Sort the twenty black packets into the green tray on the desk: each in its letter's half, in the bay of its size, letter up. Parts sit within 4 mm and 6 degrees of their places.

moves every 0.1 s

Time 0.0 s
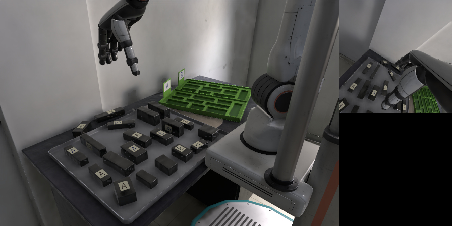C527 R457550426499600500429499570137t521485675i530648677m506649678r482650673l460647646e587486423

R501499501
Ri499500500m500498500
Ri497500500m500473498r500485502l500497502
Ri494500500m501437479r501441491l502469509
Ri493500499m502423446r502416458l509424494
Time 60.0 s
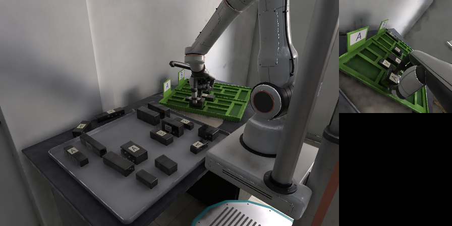C527 R532626531499600500542500591030t521532676i521603678m509564589r486561580l469559572e568491439

hold
hold
R500501499
R499503499
R500504499
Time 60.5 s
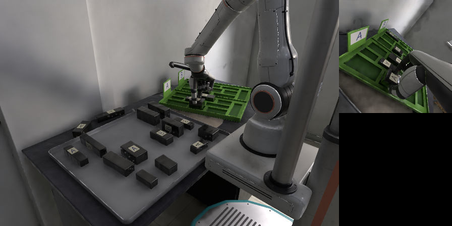C527 R532627531500600501542500591030t521532676i521603678m509564589r486561580l469559572e568491439

R500505499
R501505499
R500505500
R501505500
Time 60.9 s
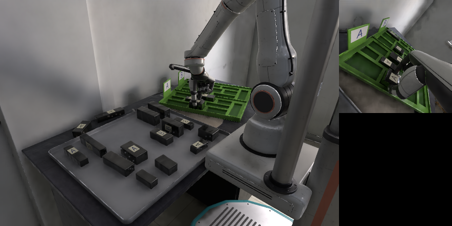C527 R532630531500600501542500591030t521532676i521603678m509564589r486561580l469559572e567491441

R501503500
R501501499
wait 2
R500499500
Rt501514497i502485497
R500499499t501500500i500499500
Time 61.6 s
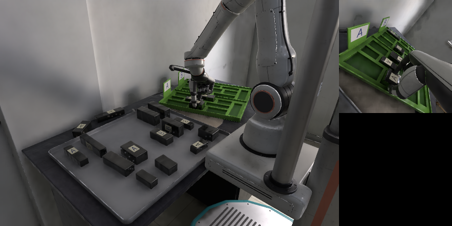C527 R532630531500600501542500591031t521532676i521603678m509564589r486561580l469559572e566492442

Rt500499500i500501500
Rt500499500i500502500
R500498499t500499500i500502500
R500494499t500498500i500502500
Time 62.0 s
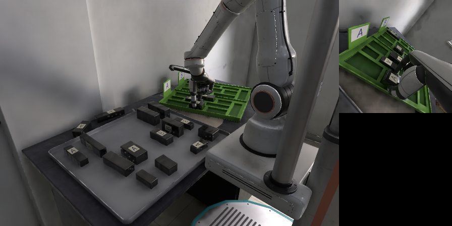C527 R532630531500600501542500591035t522530676i521606678m509564589r486561580l469559572e566492441

R500488499500504500500t500496500i500503500
R500481499500510500500t500497500
R498477495500516500500t500497500i500501500m500498505r500499502l500499502
R495478488500522500500i500499500m500499508r500497508l501497508
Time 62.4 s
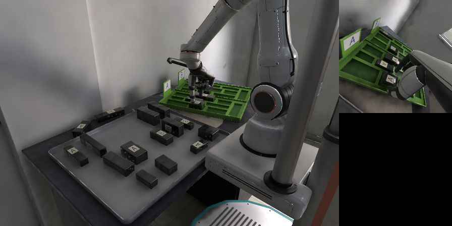C527 R531622529499600502558499582039t521526676i521609678m509563591r486561581l469558573e567491439

R492482481499526500500m500499508r500498505l500499506
R489488475499528499500m500500509r500498509l500499503
R487493471499529499500m499499508r500499507l501498504
R487495470498529500500m499499507r500499507l502498504
